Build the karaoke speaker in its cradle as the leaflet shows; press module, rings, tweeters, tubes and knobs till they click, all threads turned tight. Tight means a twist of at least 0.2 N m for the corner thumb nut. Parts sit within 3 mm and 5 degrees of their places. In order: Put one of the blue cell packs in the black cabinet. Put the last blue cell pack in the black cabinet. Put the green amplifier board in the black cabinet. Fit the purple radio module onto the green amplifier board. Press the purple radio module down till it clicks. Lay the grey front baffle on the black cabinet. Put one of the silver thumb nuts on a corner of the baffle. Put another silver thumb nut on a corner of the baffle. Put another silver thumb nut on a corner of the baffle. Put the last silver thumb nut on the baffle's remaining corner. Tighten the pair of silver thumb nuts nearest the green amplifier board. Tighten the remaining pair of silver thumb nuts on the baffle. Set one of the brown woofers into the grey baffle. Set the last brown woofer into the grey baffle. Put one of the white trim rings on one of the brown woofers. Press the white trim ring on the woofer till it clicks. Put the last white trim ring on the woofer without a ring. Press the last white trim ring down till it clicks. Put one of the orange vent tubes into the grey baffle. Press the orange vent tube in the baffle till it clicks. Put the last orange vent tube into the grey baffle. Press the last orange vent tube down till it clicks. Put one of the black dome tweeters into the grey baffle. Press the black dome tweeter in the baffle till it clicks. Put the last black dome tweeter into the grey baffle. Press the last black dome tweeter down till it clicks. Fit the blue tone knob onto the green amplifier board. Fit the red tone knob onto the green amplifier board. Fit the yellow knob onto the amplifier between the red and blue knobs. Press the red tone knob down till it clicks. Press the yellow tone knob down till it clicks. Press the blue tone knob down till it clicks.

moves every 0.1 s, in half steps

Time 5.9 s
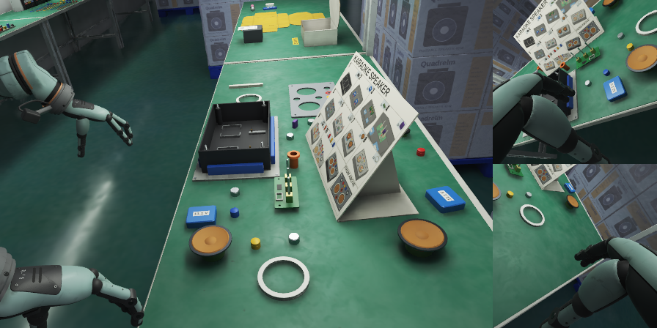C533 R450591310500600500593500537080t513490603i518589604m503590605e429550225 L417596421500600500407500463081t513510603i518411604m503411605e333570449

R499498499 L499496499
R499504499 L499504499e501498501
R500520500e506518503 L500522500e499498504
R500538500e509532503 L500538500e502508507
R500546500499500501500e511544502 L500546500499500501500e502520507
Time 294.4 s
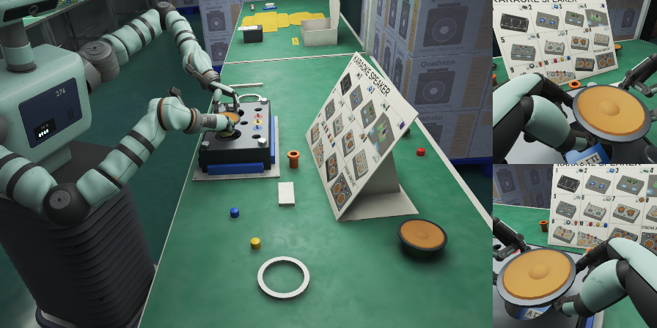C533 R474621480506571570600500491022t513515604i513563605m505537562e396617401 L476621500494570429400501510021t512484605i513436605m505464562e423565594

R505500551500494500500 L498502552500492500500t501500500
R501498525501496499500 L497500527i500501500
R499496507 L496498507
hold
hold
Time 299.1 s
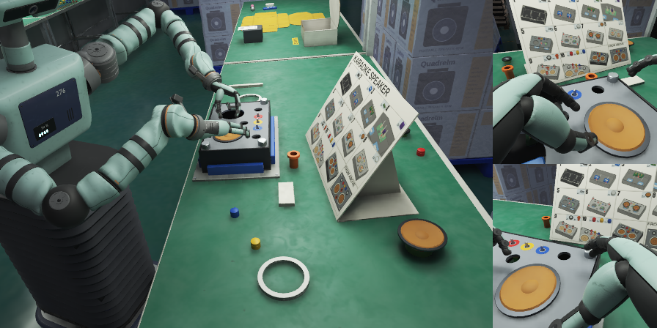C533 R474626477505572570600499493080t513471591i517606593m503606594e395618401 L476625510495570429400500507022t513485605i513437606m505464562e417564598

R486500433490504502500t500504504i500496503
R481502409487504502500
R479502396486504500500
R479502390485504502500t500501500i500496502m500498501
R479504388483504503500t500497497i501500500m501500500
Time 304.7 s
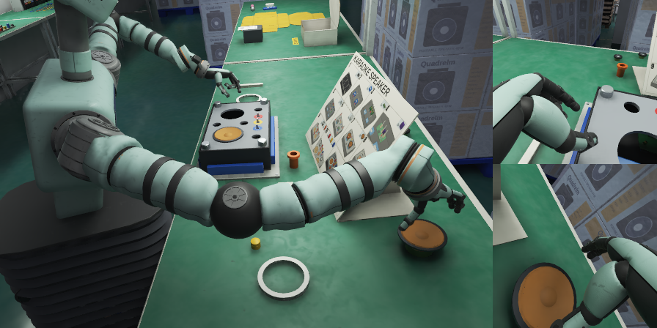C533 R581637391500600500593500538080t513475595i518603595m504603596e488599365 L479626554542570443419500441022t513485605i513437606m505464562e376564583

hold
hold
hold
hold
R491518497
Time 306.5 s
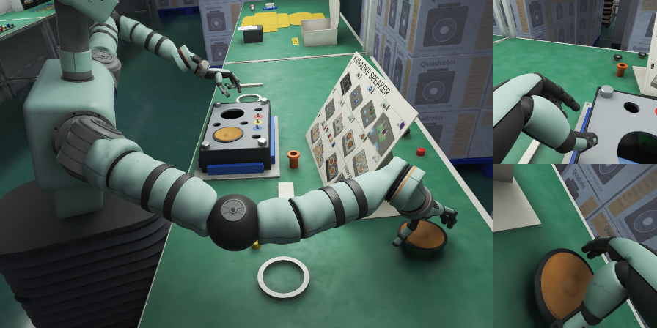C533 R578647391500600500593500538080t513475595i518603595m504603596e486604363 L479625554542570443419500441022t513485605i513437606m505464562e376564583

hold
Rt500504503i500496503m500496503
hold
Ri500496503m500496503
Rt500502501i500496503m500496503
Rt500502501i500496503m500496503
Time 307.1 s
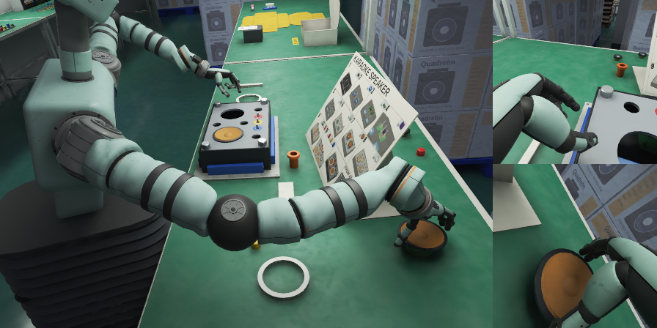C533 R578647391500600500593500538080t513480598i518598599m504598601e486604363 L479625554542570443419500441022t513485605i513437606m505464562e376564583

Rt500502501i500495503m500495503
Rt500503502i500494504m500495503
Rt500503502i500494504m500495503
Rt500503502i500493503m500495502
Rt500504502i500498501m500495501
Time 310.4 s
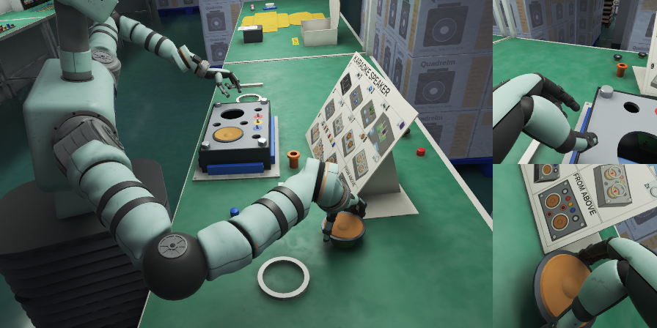C533 R539646401500600500577500564080t512485601i518589604m503584605e466600339 L479625554542570443419500441022t513485605i513437606m505464562e376564583

R448498515501488501500
R448498515500488500500
R448496515500488500500t501503501i499495502
R454496512500490500500
R462498508500492500500
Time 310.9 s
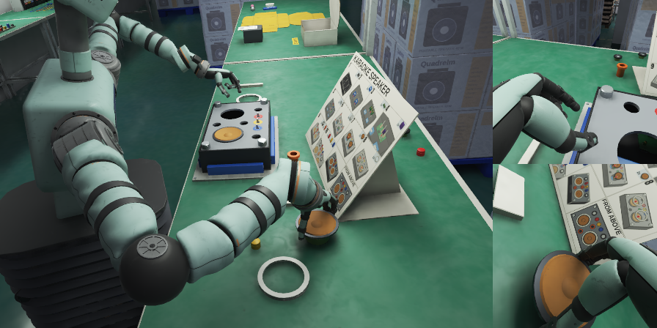C533 R526646405501600500569500572080t513484601i517589604m503584605e461596334 L479625554542570443419500441022t513485605i513437606m505464562e376564583

R479498505501494501500
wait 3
Rt499504501
Rt499502500i500497501m500498500
Rt501500500i500501500m500501500
Rt500499500
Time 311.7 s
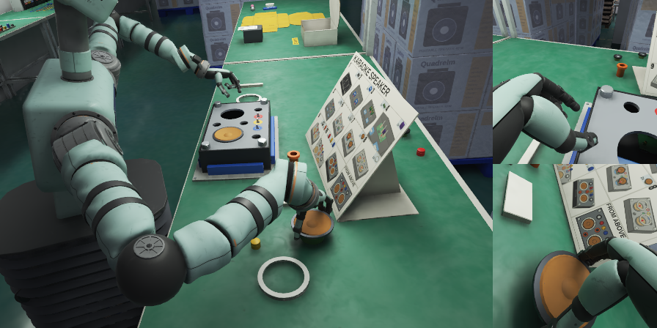C533 R525646405500600500568500573080t513483600i517589604m503584605e460596333 L479625554542570443419500441022t513485605i513437606m505464562e376564583

R497496500t500499499i500502499m500502500
Rt500498499i500502499m500502500
Rt500497498i500503498m500503500
Rt502493495i500509494m500514494
Rt500494495i500510494m500516492
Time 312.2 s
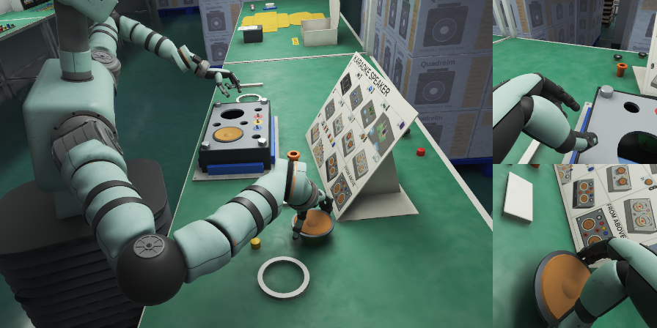C533 R524646406500600500568500573080t514478597i517594601m503591604e460596333 L479625554542570443419500441022t513485605i513437606m505464562e376564583

Rt499497498m500511494
Rt498501501i500503498
R499490499t499502501
R499474499
R497464500t500501500
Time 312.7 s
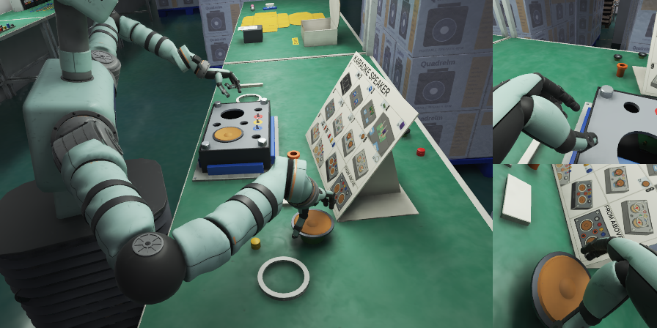C533 R525644405500600500568500573080t513477596i517601597m503602598e460594333 L479625554542571443419500441022t513485605i513437606m505464562e376564583

R497464500
R499472499
hold
hold
hold
R497496500
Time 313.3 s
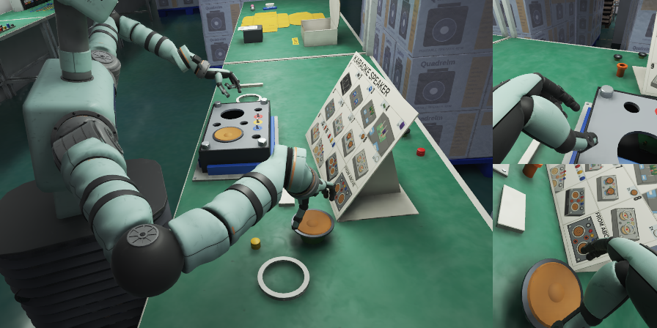C533 R524639406500600500568500573080t513478596i517601597m503602598e460591333 L479625554542571443419500441022t513485605i513437606m505464562e376564583

hold
Rt500501501i500498501m500494502
Rt502504503i498495504m500472501
Rt502508505i496491506m501445485
Rt500510506i496490506m502446467
Rt500508504m502467468
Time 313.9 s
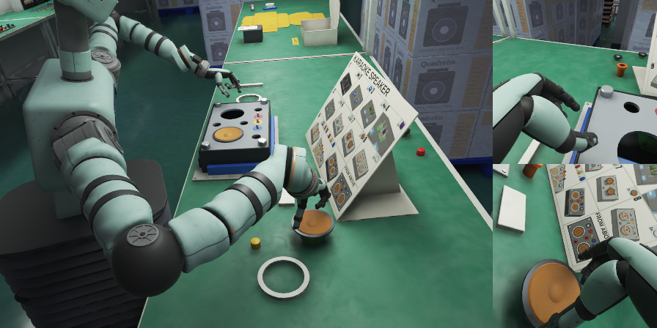C533 R524639406500600500568500573068t514486602i514592603m504542577e460591333 L479625554542570443419500441022t513485605i513437606m505464562e376564583

Rm501489481
Rt499502501
Rm500499495
hold
hold
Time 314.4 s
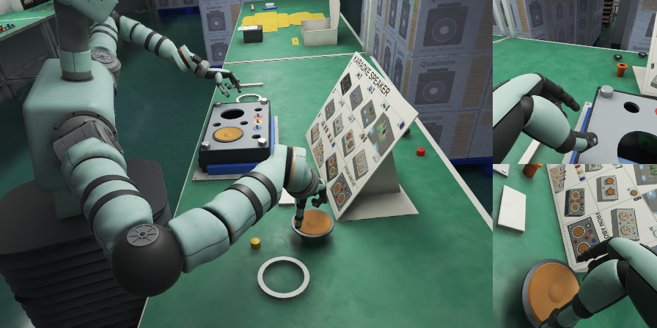C533 R524639406500600500568500573061t513489603i513590604m505537562e460591333 L479625554542570443419500441022t513485605i513437606m505464562e376564583

hold
hold
Re503514503
Re502532504
R499494499501502501500t500503501i500491502e499536504 L500496494
R500478492506512505500t500509501i500486502e497508500 L508496474500504500500
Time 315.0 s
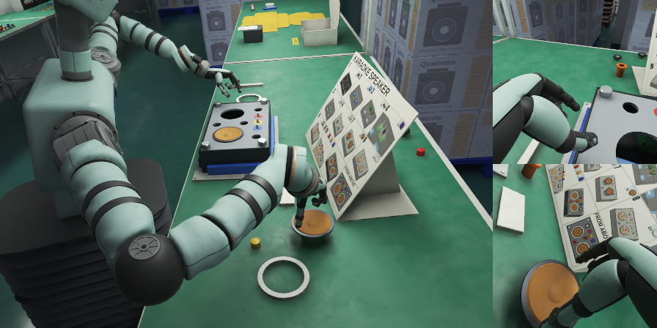C533 R524638405499600502569500572057t513491604i513584605m505536562e460595333 L479625553542571443419500442022t513485605i513437606m505464562e377564583

R499462483513522512500t500511501i500484501 L515496449500508500500
R499450475522532518500t500512500i500488500 L527496421500512500500
R497442468529540522500t500511500i500489500 L535494401500514500500
R497452465535544521500t500512500i500495500 L537494393500516500500
R497468462539548520500t500511500i500495500 L536494388500518500500
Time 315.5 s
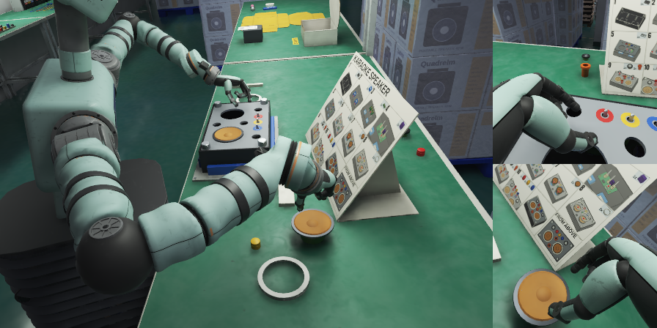C533 R524625398486594530590500543029t513510605i513567605m505536562e453584329 L488625528533571438412500453022t513485605i513437606m505464562e393570585

R494496462542548517500t500501500i500498500e451506479 L536494388500516500500e601526488
R493524463541548511500t500503500i500493499m500500498e448546479 L537494390499516499500e607522476
R493542463540546507500i500498500m501500500 L539496388499516499500
R493548466537542504500t500504500m500500501 L537496390500516500500
R493542475528532502500t500503500i500497500m500500501 L537496393500518500500
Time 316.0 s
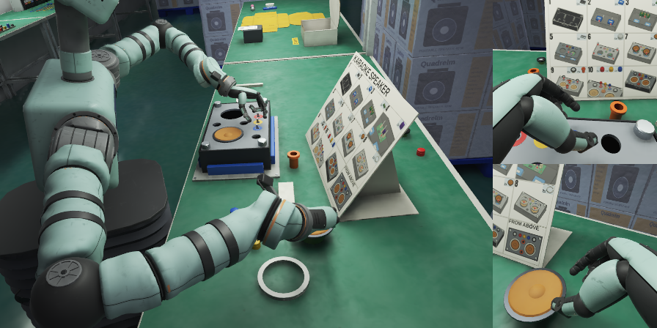C533 R524634390499575566600500501023t513514605i513563605m505536562e438593323 L499624497523571433406500467022t513485605i513437606m505464562e421577578

R492530485520522499500i499500500 L537496393500518497500e594514443
R494516495 L536500391500516497500e591512432
Ri500502500 L537504393500516500500
R499498501500500500500 L537508393500516500500
L537514393499516499500
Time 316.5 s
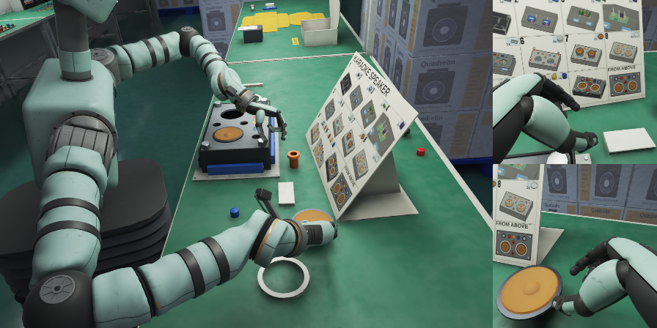C533 R524637389504571571600500494021t513516605i513563605m505536562e434599323 L510627466511571431401500483022t513485605i513437606m505464562e446581559

L539516394499516499500e563516409
L537518395499516499500e556510405
L537520395499516499500e547512399
L537520395499514499500
L536522400499514499500
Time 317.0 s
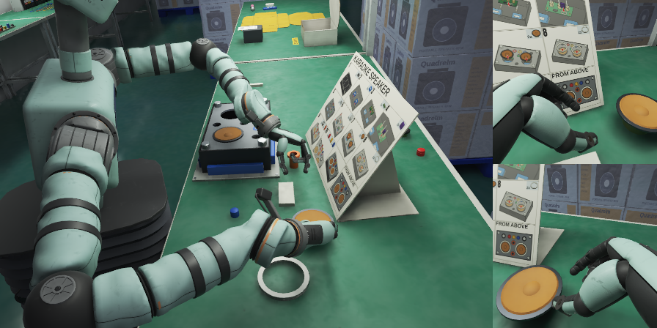C533 R524637389504571571600500494021t513516605i513563605m505536562e434598323 L520633435500571429400499499022t513485605i513437606m505464562e460584532

L534522408501514499500
L526518428500510497500
L518510451499506499500e505496431
L511502480499502499500e501492460
hold
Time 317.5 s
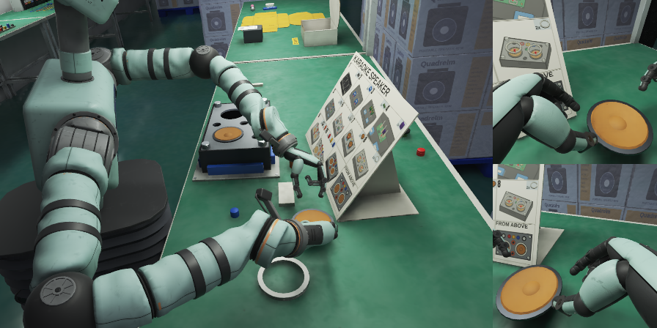C533 R524637389504571571600500494021t513516605i513563605m505536562e434599323 L526637420495571430400500507022t513485605i513437606m505464562e464584511

hold
hold
R497496500
hold
hold
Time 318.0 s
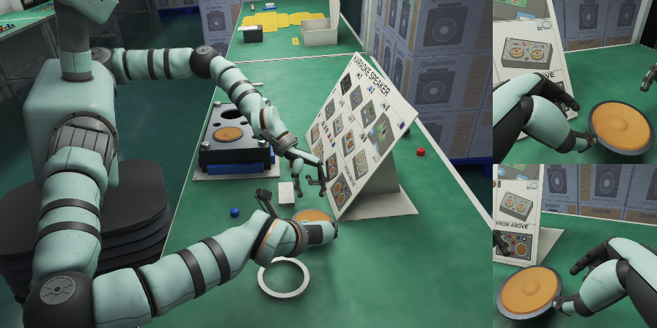C533 R524637389504571571600500494021t513516605i513563605m505536562e434599323 L526637421496571429400500506022t513485605i513437606m505464562e464584511

L495496506
hold
hold
L496498502
hold
R497506503 L496506499
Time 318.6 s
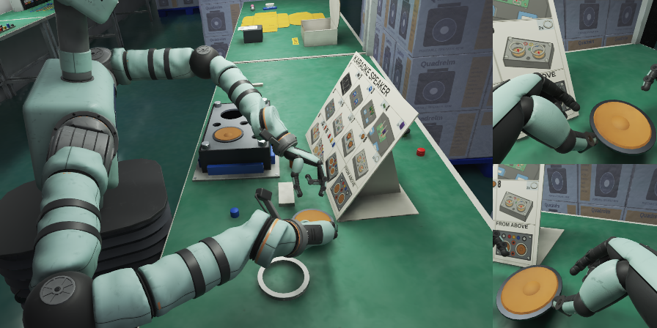C533 R524637389504571571600500494021t513516605i513563605m505536562e434599323 L526637421496571429400500506022t513485605i513437606m505464562e464584512

R496530504 L496530493
R497548506 L495548490
R497548506 L494548492
R499536507 L494536495
R498516514 L494516489
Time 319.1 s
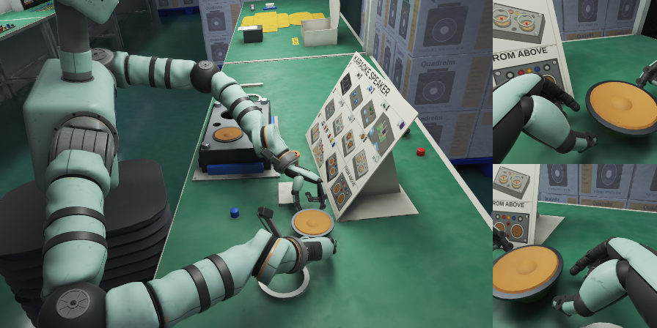C533 R524649390504570571600500494021t513516605i513563605m505536562e435606325 L525649419495571429400500506022t513485605i513437606m505464562e463594508

R498500520 L494502483
R498494520 L494498480
R499492518 L495494485
R498488511 L497486492
R497478506 L497476500
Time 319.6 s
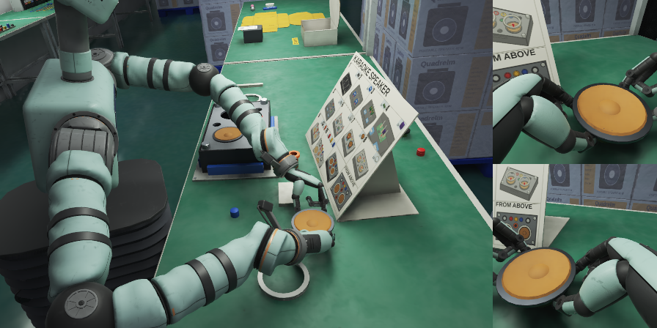C533 R524648394504571571600500494021t513516605i513563605m505536562e437607325 L525648415496571430400500506022t512485605i513437606m505464562e462594504

R497466503 L496466502
R496458502 L494460503e504466501
R497458500 L494458503
R496464502 L494464500
R496478502 L496478502t501499500
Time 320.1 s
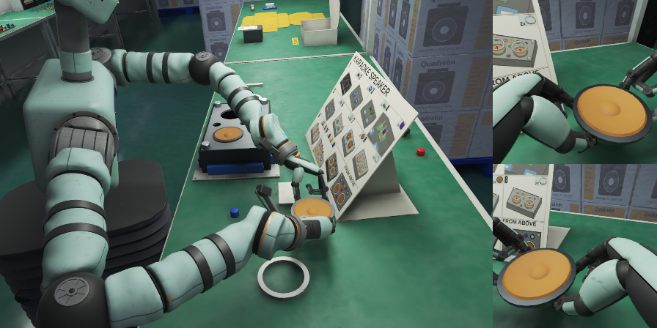C533 R524639394504571571600500494021t512516605i513563605m505536562e437601324 L525639415496571429400500506022t512485605i513437606m505464562e463586506

L496492502
Li500501499
hold
Lt502500500
Rt500499499
Ri499500500 L493494502
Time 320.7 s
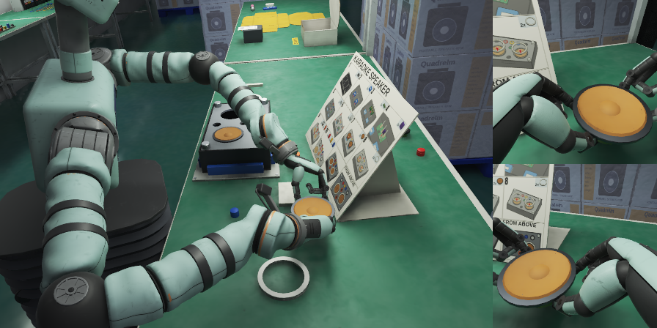C533 R524639394504571571600500494022t512516604i513563605m505536562e437600324 L525639415496571429400500506022t513485605i513437605m505464562e463586506

R497494503
Rt501500500 Lt501499499
Ri500499500 Li500500501
hold
Rt501500501i501499500 L494496503
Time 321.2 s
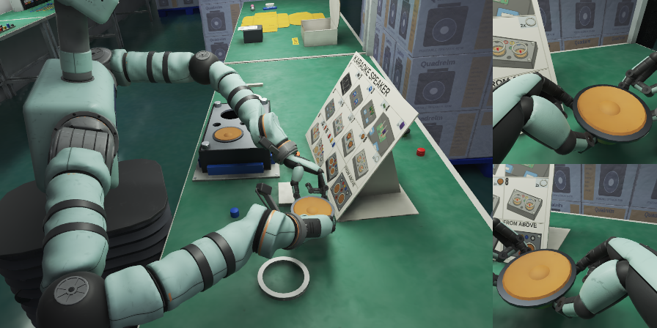C533 R524638394504571571600500494022t512515604i512563605m505536562e437600324 L525638415496571429400500506021t513484604i513437606m505464562e463586506

R491488519 L488490519500498500500
R484480540499496499500t501501501 L479480540500496500500t500500501
R478470562499492499500 L470470562500494500500
R474462577500490500500 L464464576500492500500
R470460585500490500500e540508516 L462462582500490500500e486482588
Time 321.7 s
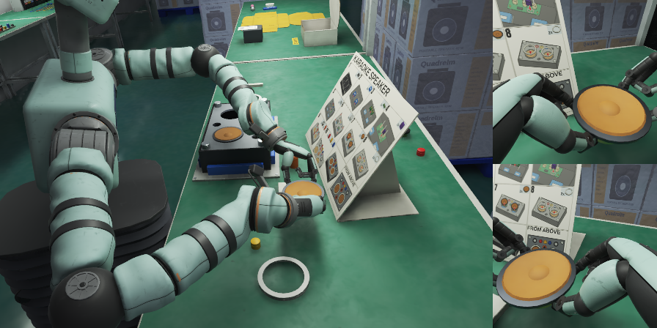C533 R520633407501571570600500499022t512515605i513563605m505536562e442599325 L520633427500571429400500501022t512485605i513436606m505464562e463585522

R470462585500490500500 L460464583500490500500t501499500e480478586
R472464583500490500500t502502499 L460466583499492501500i500501499e476478584
R470466585500490500500 L460468583500492503500
R472470586500490500500 L462470585501490501500
R470470587500490500500 L461470586500490500500
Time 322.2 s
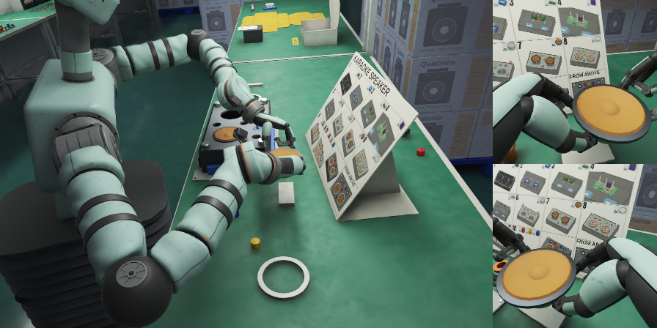C533 R512625430495571570600500508021t513516604i513563605m505536562e456603332 L510624450507571430400500491022t512484605i512437605m505464562e455580546

R468472587500488500500 L461474586500492500500t502500500
R470476587500488500500 L459478588500492500500i501501500e447476568
R470480587501490501500 L459482588500490503500
R469484589503490500500t501500500 L459486588500490503500
R471490590501490499500 L459492588500490500500i500501501
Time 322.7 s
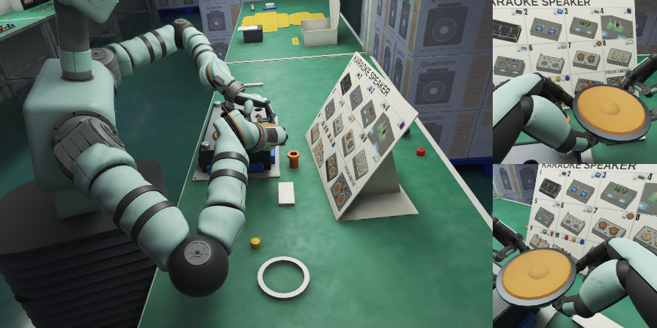C533 R504620454487571569598500518021t513516604i513563605m505536562e473611349 L500619474513571430402500482022t513485605i513437605m505464562e439575566

R471494590500490500500 L461496589500490500500
R471498590500488500500 L461498589501490501500t500499500e423484551
R469498589500488500500 L459500588501490501500e418484547
R469498589500490500500t501500501 L461500586500490500500e414484540
R469498589500490500500 L461500586500490500500
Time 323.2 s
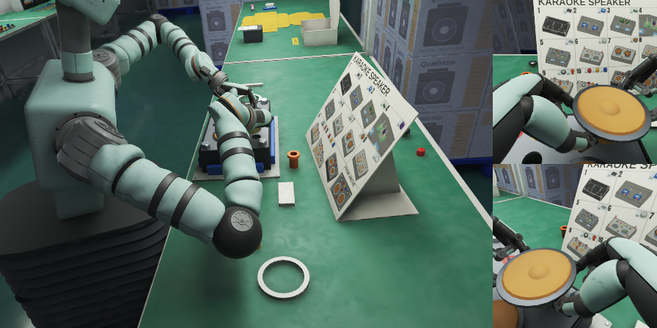C533 R496620479480571567596500528022t513515604i513563605m505536562e486618374 L490620499520570432404501472022t513484605i513437606m505464562e416572580

R469498589500490500500 L461500586500490500500
R470500587501490499500t502501500 L459502585500490503500
R470500587503490500500 L461502586500490503500i500501499
R470500587501490501500 L462502585500490500500i501501499
R470500587500490500500 L462502585500490500500
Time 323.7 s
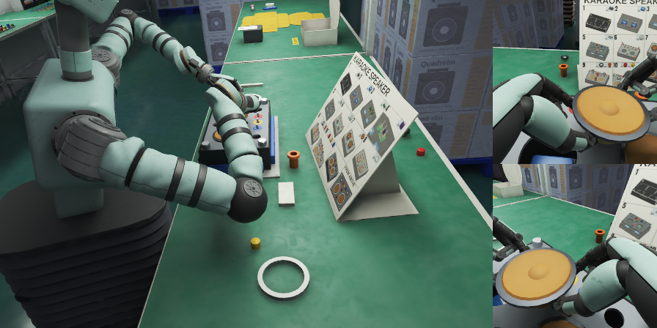C533 R488621505473571565593500538022t513515605i513563605m505536562e489620399 L480620523527570434407500462021t513484605i513437605m505464562e389567585

R470500585500490500500i500501500 L463502583500490500500i501501500
R476500570501492499500t502502500 L467500570500490500500t500500499
R481498553501494499500 L475498553501492501500
R490498529 L485500530t500501500
R496496507i500499500 L495498509
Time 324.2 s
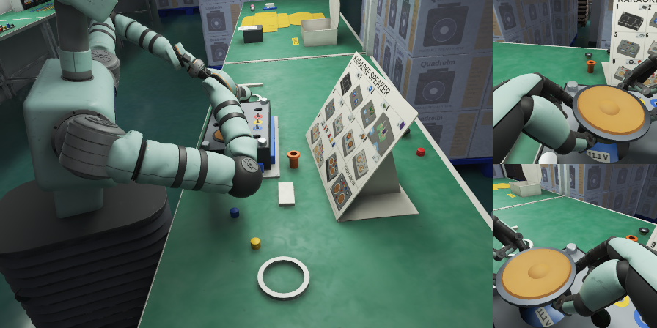C533 R482622522469571563590500544022t513516605i513564605m505536562e487619416 L472621541531571437410500456021t513484604i513437605m505464562e374563582

R500496497t501501499 Li500501500
hold
hold
R498514496 L497514494i500501500
R498532496t501500500 L497532494
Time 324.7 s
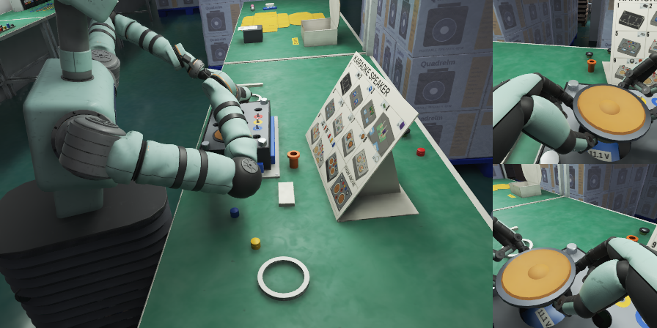C533 R482624522469571563590500544021t513516604i513563605m505536562e486620415 L472623540531571437410500456022t513485604i513437605m505464562e374563582

R498534496 L498536496
R498530496 L498532496
R498526496 L498524496
R498520496t501500501 L497518497
R500508494 L497510500
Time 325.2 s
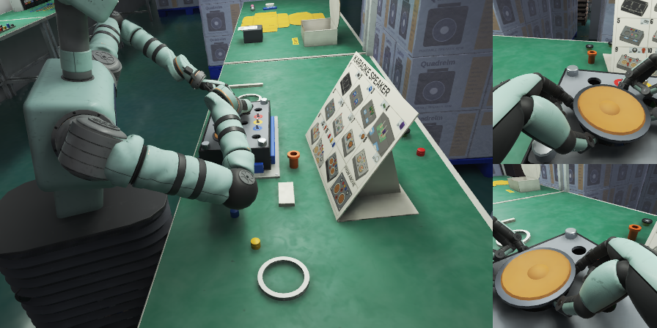C533 R482632522469571563590500544021t513516604i513563605m505536562e484625413 L472632540531571437410500456022t513485604i513437605m505464562e378566584

R503500491 L496502504
R502498489 L493498507
R502498489 L493496507
R504498490t499500500 L495496506
R504498490 L495498506i500499500
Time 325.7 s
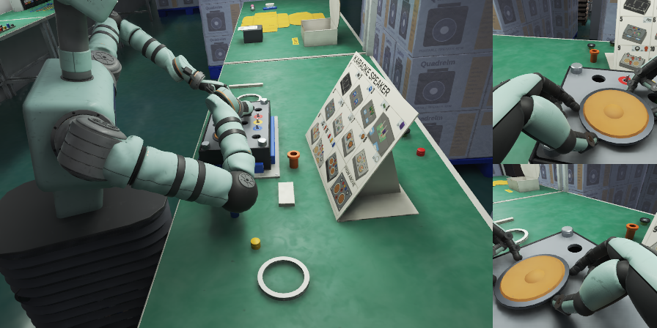C533 R483633520469571563590500544021t514516605i513563605m505536562e484626411 L471632542531571437410500456022t513485604i513438605m505464562e377566584

R502498489i499501500 L495498506
R502496489t498500499 L495494506
R503484491 L497482503
R500470494 L497470500
R498464496 L496466499
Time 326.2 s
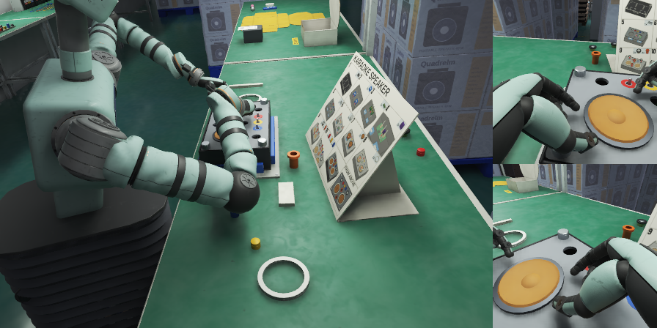C533 R484630518469571563590500544021t512516604i512563605m505536562e485624410 L470629544531571437410500456022t513485604i513437605m505464562e374564583

R498468496 L496468499
R500480497 L499480499
R500492497
hold
hold
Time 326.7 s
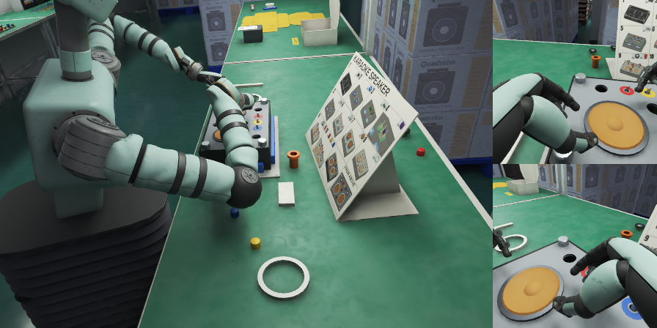C533 R484626518469571563590500544022t512516604i512563605m505536562e486622410 L470625544531571437410500456022t513485604i513437605m505464562e372563582

R497496497
hold
L500496494
L503498494
hold
hold
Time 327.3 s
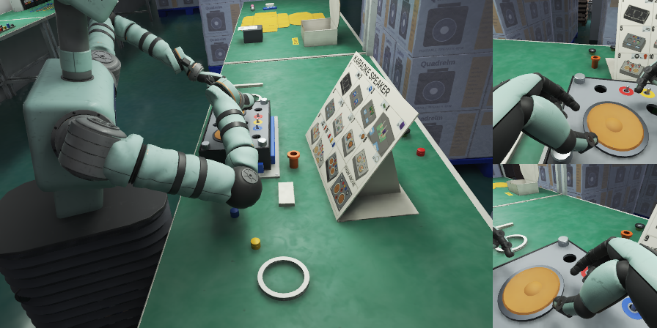C533 R484626518469571563590500544022t512516604i512563605m505536562e486622410 L471626544531571437410500456022t513485604i513437605m505464562e373563582

hold
Li500499500
Lt499507501i500490500m500498506
Lt499524499i501473496m499485524
Lt499535493i503463489m498454534
Lt499535486i505468487m499436522
Lt501525485i504479488m500441503
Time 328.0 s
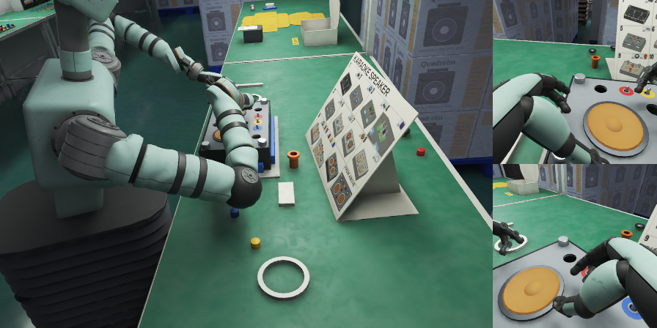C533 R484626518469571563590500544022t512516604i512563605m505536562e486622410 L471626544531571437410500456081t512518600i516400597m503423598e373563582

Lt501512490
Lm500487494
Lt500502498
L500498503503502500500t500501500i500500501m499500500
L509504522510508504500m500501501
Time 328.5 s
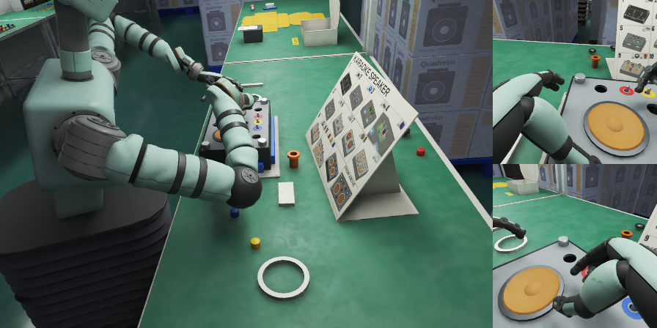C533 R484626518469571563590500544022t512516604i512563605m505536562e486622410 L471626544531571437410500456081t513531590i518390590m503390591e373563582

L517512543520514508500
L525518564531520510500t500499500i500501500
L531522581539524511500
L534524589543530510500e553514508
L537526595544532508500e557512507
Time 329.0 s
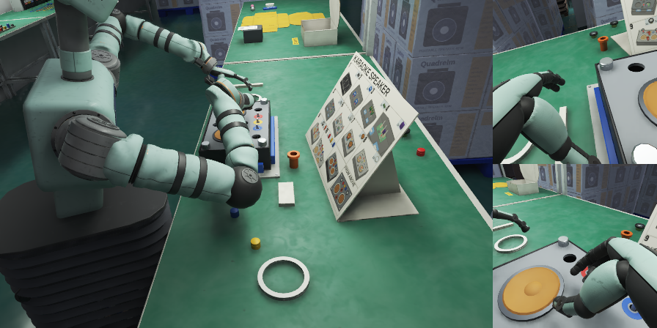C533 R484626518469571563590500544022t512516604i512563605m505536562e486622410 L478632565512589456403501476081t513530590i518391591m503391592e382566584

L537528598547530505500
L536530599550530503500
L533530596550530500500
L531530592548528498500
L524524574539522496500
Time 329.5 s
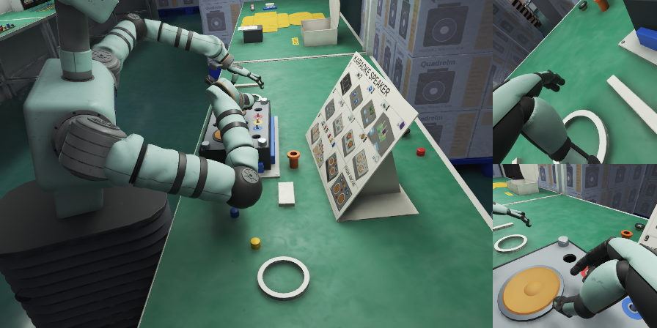C533 R484626518469571563590500544022t512516604i512563605m505536562e487622410 L488642593503600496400503506081t513530590i518391591m503391592e396572585

L517516552530516495500
L508506527517510497500
L502500507
L499496499
hold
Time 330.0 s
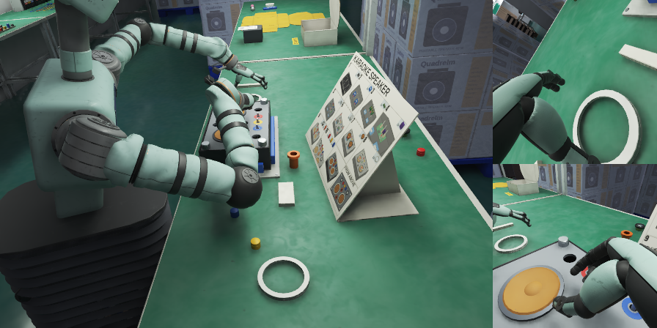C533 R484626518469571563590500544022t512516604i512563605m505536562e487622410 L490645601505599509401504515081t513530590i518391591m503391592e399575585

L497498497t500498502i500501502m500502502
L497514497t500496504i500504504m500505504
L497532494503498500500t500496504i500505504m500505504
L497538494t500497503i500507505m500505504
L497534494t500498502i500507505m500505504
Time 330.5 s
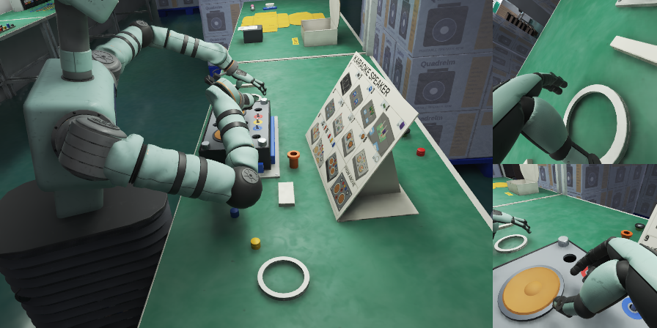C533 R484626518469571563590500544022t512516604i512563605m505536562e487622410 L490651601505599510401504514081t513526594i518396595m504396596e400578585

L497520497t500498501i500506504m500505504
Lt500498501i500506504m500506503
Lt500497502i500506504m500506504
L498496496t500497502i500506503m500506503
Lt500496503i500508504m500505503
